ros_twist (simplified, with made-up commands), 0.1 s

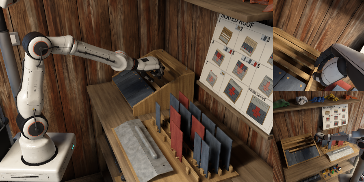R 602 453 222, 29 35 -89, 80 42 43, 18, tips 21 47 177, 33 86 178, 9 86 178, -14 57 94, -30 56 85. Base. Camera 647 -1070 928, -9 88 -46, 100 8 -4

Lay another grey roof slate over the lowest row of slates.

twist: {linear: {x: 0.128, y: -0.182, z: 0.031}, angular: {x: -0.32, y: 0.35, z: -0.05}}
gripper: {position: 0.018}
thumb: {thumb_x: 0.000, thumb_y: 0.000, thumb_z: 0.000}
index: {index_x: 0.000, index_y: 0.000, index_z: 0.000}
middle: {middle_x: 0.000, middle_y: 0.000, middle_z: 0.000}
ring: {ring_x: 0.000, ring_y: 0.000, ring_z: 0.000}
little: {little_x: 0.000, little_y: 0.000, little_z: 0.000}
cmd_vel: {linear: {x: 0.000, y: 0.000}, angular: {z: 0.00}}
